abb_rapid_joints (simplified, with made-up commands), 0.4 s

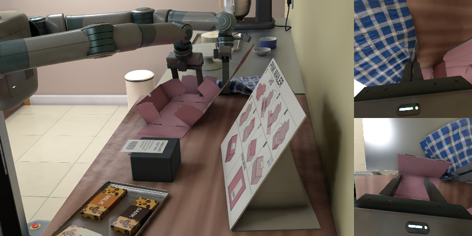R joints 97 -16 -105 46 -67 67 -25, 673 255 17, 3 27 -96, 99 -11 0, 79. L joints 90 25 -90 40 -73 85 -161, 811 267 21, 2 -29 -96, 8 -95 29, 4. Torso joints 651. Base. Camera 1027 -1434 619, -22 90 -38, 98 21 -6
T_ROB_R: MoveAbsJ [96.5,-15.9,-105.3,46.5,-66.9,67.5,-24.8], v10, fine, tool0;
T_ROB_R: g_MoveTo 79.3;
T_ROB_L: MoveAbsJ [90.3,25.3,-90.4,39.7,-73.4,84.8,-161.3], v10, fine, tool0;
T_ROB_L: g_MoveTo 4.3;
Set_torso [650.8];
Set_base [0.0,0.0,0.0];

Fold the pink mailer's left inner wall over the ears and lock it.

T_ROB_R: MoveAbsJ [94.7,-16.6,-106.2,45.4,-67.4,67.5,-26.3], v40, fine, tool0;
T_ROB_R: g_MoveTo 79.4;
T_ROB_L: MoveAbsJ [90.9,24.6,-90.7,39.6,-74.8,81.8,-159.2], v50, fine, tool0;
T_ROB_L: g_MoveTo 0.0;
Set_torso [649.3];
Set_base [0.2,0.0,0.0];
